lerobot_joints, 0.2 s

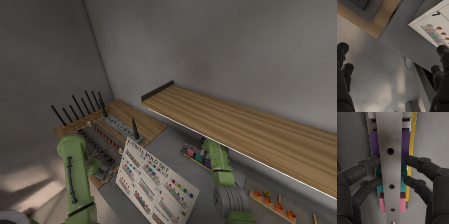R joints 0 12 47 53 122 144 -25, 580 -202 77, 1 -2 -100, -84 54 -2, 35, tips 19 -26 146, 18 25 146, -18 25 146, -18 -26 147. L joints 32 -39 94 63 75 -165 133, 370 380 136, 0 0 -100, 0 -100 0, 126, tips 18 74 147, 18 -74 147, -18 -74 147, -18 74 147. Torso joints 735. Base. Camera 121 7 747, 80 6 -59, 7 -100 0
{"right_j1.pos": 0.1, "right_j2.pos": 12.2, "right_j3.pos": 46.8, "right_j4.pos": 52.5, "right_j5.pos": 122.1, "right_j6.pos": 144.0, "right_j7.pos": -24.9, "right_grip.pos": 28, "right_thumb_x.pos": 18.7, "right_thumb_y.pos": -25.8, "right_thumb_z.pos": 146.3, "right_index_x.pos": 18.4, "right_index_y.pos": 25.3, "right_index_z.pos": 145.9, "right_middle_x.pos": -18.4, "right_middle_y.pos": 25.2, "right_middle_z.pos": 145.9, "right_ring_x.pos": -18.4, "right_ring_y.pos": -26.2, "right_ring_z.pos": 146.5, "left_j1.pos": 32.4, "left_j2.pos": -38.6, "left_j3.pos": 94.4, "left_j4.pos": 62.6, "left_j5.pos": 75.4, "left_j6.pos": -165.0, "left_j7.pos": 133.0, "left_grip.pos": 100, "left_thumb_x.pos": 18.4, "left_thumb_y.pos": 74.0, "left_thumb_z.pos": 146.6, "left_index_x.pos": 18.4, "left_index_y.pos": -74.1, "left_index_z.pos": 146.5, "left_middle_x.pos": -18.4, "left_middle_y.pos": -74.1, "left_middle_z.pos": 146.5, "left_ring_x.pos": -18.4, "left_ring_y.pos": 74.1, "left_ring_z.pos": 146.5, "t1.pos": 735.4, "forward.pos": 0.0, "left.pos": 0.0, "turn_left.pos": 0.0}

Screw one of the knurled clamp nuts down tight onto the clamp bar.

{"right_j1.pos": -0.1, "right_j2.pos": 7.1, "right_j3.pos": 52.4, "right_j4.pos": 53.8, "right_j5.pos": 118.9, "right_j6.pos": 148.1, "right_j7.pos": -28.0, "right_grip.pos": 29, "right_thumb_x.pos": 18.7, "right_thumb_y.pos": -26.8, "right_thumb_z.pos": 146.3, "right_index_x.pos": 18.4, "right_index_y.pos": 25.8, "right_index_z.pos": 145.9, "right_middle_x.pos": -18.4, "right_middle_y.pos": 27.2, "right_middle_z.pos": 145.9, "right_ring_x.pos": -18.4, "right_ring_y.pos": -27.1, "right_ring_z.pos": 146.5, "left_j1.pos": 32.4, "left_j2.pos": -38.7, "left_j3.pos": 94.5, "left_j4.pos": 62.7, "left_j5.pos": 75.4, "left_j6.pos": -165.1, "left_j7.pos": 133.0, "left_grip.pos": 100, "left_thumb_x.pos": 18.4, "left_thumb_y.pos": 74.0, "left_thumb_z.pos": 146.6, "left_index_x.pos": 18.4, "left_index_y.pos": -74.1, "left_index_z.pos": 146.5, "left_middle_x.pos": -18.4, "left_middle_y.pos": -74.1, "left_middle_z.pos": 146.5, "left_ring_x.pos": -18.4, "left_ring_y.pos": 74.1, "left_ring_z.pos": 146.5, "t1.pos": 735.3, "forward.pos": 0.0, "left.pos": 0.0, "turn_left.pos": 0.0}
